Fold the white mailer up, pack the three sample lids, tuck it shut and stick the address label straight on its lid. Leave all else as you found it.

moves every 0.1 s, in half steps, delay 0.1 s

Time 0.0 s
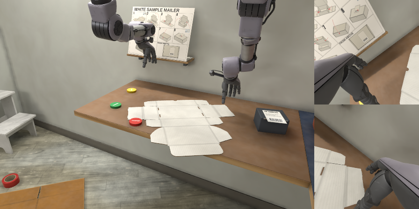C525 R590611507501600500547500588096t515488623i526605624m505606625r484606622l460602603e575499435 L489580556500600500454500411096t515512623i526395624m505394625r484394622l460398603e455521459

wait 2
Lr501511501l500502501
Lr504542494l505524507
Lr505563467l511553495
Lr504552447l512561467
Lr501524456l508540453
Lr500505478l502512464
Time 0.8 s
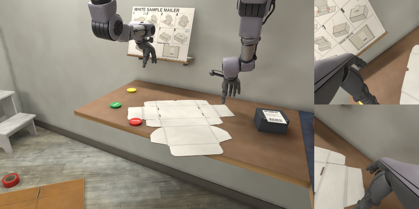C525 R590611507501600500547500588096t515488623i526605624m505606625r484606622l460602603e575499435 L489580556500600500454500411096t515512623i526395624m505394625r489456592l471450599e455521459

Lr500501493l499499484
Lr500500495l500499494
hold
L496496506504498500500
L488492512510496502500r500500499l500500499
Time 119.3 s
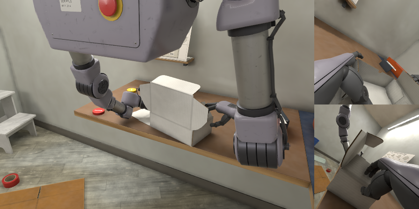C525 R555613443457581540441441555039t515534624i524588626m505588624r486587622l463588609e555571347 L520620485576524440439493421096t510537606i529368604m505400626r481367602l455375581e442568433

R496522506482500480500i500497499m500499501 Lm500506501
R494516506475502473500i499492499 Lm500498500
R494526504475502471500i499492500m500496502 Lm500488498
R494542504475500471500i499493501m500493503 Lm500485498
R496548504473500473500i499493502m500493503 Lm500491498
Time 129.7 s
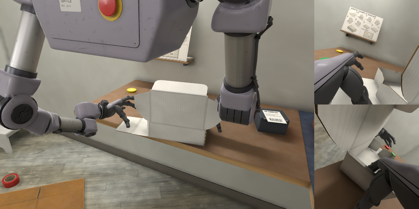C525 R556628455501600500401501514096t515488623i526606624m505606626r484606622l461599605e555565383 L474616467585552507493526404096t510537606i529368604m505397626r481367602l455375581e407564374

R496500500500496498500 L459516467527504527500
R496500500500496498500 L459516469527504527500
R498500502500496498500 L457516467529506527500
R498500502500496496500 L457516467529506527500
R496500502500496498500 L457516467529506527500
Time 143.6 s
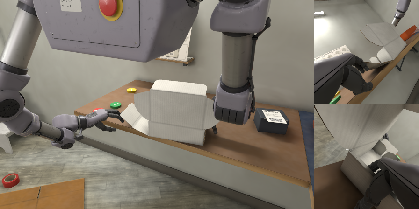C525 R551631455503600501400503507096t515488623i526606624m505606625r484606622l461599605e552565384 L455628461562570535439571465038t515466624i524414626m505411626r486413622l463413609e396561379

L530466519498540502500i500498499m500502499
L536472519498538504500i500497499
L540474517498538504500m500502500
L542476517498540506500m500501500
L546480519498540508500i500499501
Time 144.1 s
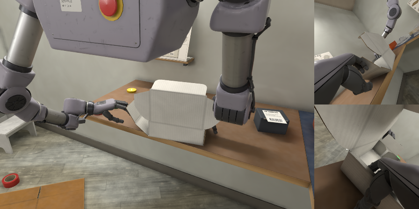C525 R551630455503600501400503507096t515488623i526606624m505606625r484606622l461599605e552565384 L464621465568573512428569487038t515466624i524412625m505413625r486413622l463413609e393563393

L551484521500538512500i500500501
L552486519500536514500i500502501
L552484517500534516500i500503501m500499500
Rm500501502 L554482519500532520500i500502500m500497500
L560476517503528524500i500500499m500496501
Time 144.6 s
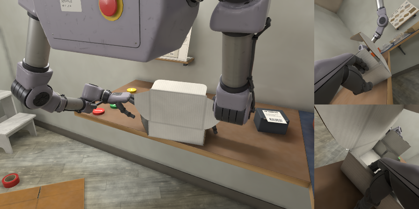C525 R551630455503600501400503507096t515488623i526606624m505606625r484606622l461599605e552565384 L477617469559580492421560512037t515466624i524414626m505414625r486413622l463413609e401567410

L572470508505518524500i500499499m500496501
L574478498502510512500m500496501
L566500490496504490500m500498500
L548518487494500482500i500495500m500495500
Rm500502501 L530524489498498494500i501494500m500493500
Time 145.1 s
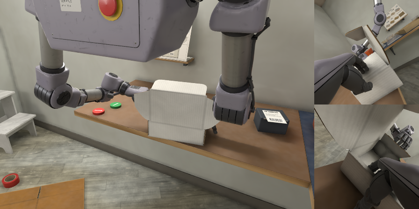C525 R551630455503600501400502506096t515488623i526606624m505606626r484606622l461599605e552565384 L494613470552584485419554522036t515466624i524414625m505414625r486413622l463413609e414570417

L514520494504500514500i500499500m500494500
R496522494 L506514496509500528500i500501500m500497500
L506518496509500534500m500502500
L504532496509500534500i500504500m500508500
L506542496509500532500t501498498i499505500m500506500
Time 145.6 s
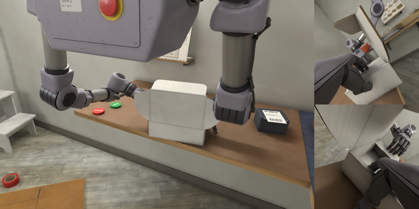C525 R551631455503600501400503507096t515488623i526606624m505607625r484606622l461599605e552565384 L497618469537592490411539524040t515466625i524412625m505409625r486413622l463413609e419571416

L506544496509500536500i499505501m500503500
L504540494509500538500t501499498
L504536496509500538500t501495498m500501501
L502524496509500530500t501491497i500502501
Rm500500501 L500512498504500516500
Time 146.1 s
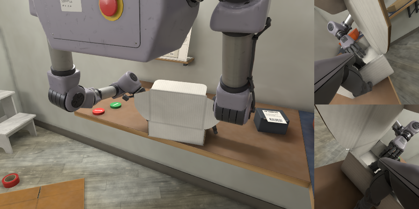C525 R552631455503600501400503507096t515488623i526606624m505607625r484606622l461599605e552565384 L498628468508600498404508526036t516466623i524415626m505414625r486413622l463413609e425573416

Lt499500502i500497499m500499500
Rm500500502 Lt499499502i501495498m500499499
Lt499497502i501493498m500498499
Lt500495500i501495498m500499498
Lt501493499i500501500m500500499
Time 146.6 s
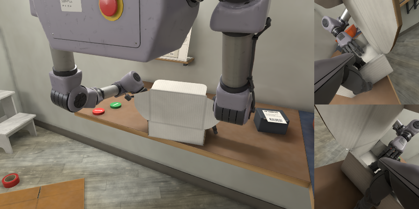C525 R551631455503600501400503507096t515488623i526606624m505607625r484606622l461599605e552565384 L498628468504600499404504526040t515466625i525409625m505412625r486413622l463413609e427573415

Lt502493498i500504501m500502500r500500499
Lt500500499i499507501m500500501l501505500
Li499508501l501506500
Lt501494498i500504501m500502501r500501500l501504500
Lt503479492i499510500m500506500r500503501
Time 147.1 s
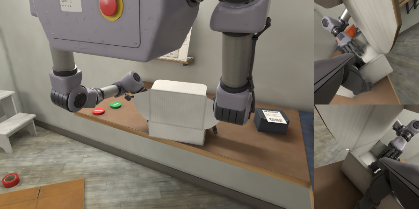C525 R551631455503600501400503507096t515488623i526606624m505607625r484606622l461599605e552565384 L498628468504600499404504526039t515467625i524414625m505411625r486413621l465418609e427573415

Lt505466484i499516499m500510499r500505501
Lt505463481i499519498m500510499r500506500
Li499516498m500508499r500505500
Lt505468483i499515497r500505499l500502500
Rm500503501 Lr500505500
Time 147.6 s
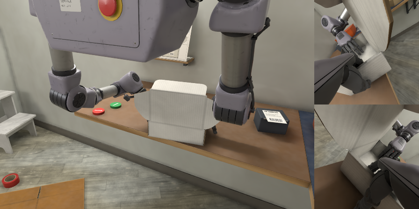C525 R551630455502600501400502507096t515488623i526606624m505605625r484606622l461599605e552565384 L497629469503600499403503526023t514459622i523421625m505420625r486419622l465418609e427573416

Lr500505500
Lt506469483i499513498
Rm500504502 Lr500501500
Lr500498500
hold
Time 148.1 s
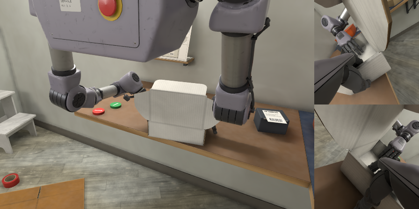C525 R551630455502600501400502507096t515488623i526606624m505605625r484606622l461599605e552565384 L496629469503600499403503526020t514458623i523423625m505422624r486422622l465420609e427573416

Rm500505501 Lr499500500
Lt506470484r500504500
hold
Rm500505501 Lr500501500
Lr500497500
Rm500506500
Lr500499500
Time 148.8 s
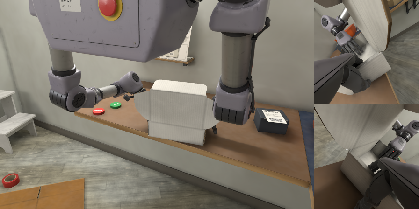C525 R551630455502600501400502507096t515488623i526606624m505605626r484606622l461599605e552565384 L496629469503600499403503526020t514458623i523424625m505422624r486422622l465420609e427573416

Lr500505499
Lt507471484
Rm500506501 Lr500502500
Li500511498r500497501
Rm500506501
